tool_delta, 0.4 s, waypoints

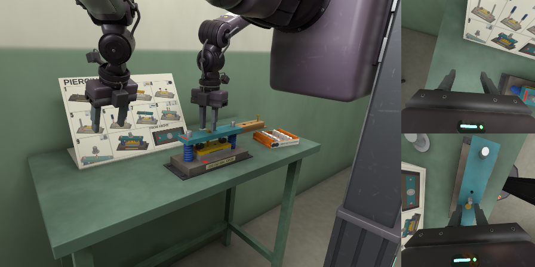R 35 259 799, 1 100 0, 85 -1 -53, 29. L -230 209 631, -25 94 24, 68 -1 74, 60. Base. Camera 391, 1 34 94, 100 -4 0

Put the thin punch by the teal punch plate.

R549500464500500485505 L500500499 B500500500
